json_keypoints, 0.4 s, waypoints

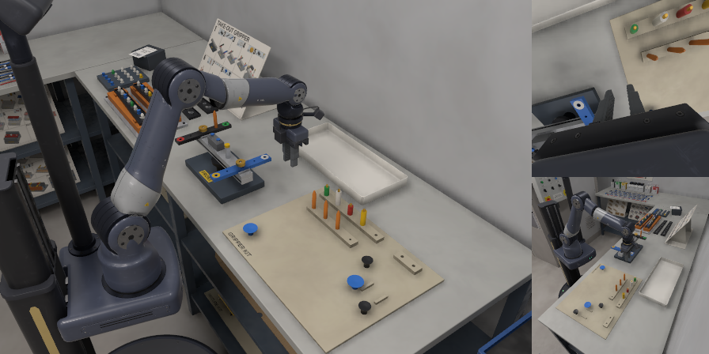R 553 169 155, 0 1 -100, 26 -97 -1, 26. Camera 144 -961 972, 23 77 -59, 95 -30 -3
{"arm": {"points": [552.3, 168.1, 274.8, 546.7, 191.0, 154.9, 558.5, 146.9, 154.6]}}

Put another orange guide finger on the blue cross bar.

{"arm": {"points": [612.1, 36.0, 227.5, 606.8, 58.5, 107.6, 618.6, 14.5, 107.4]}}
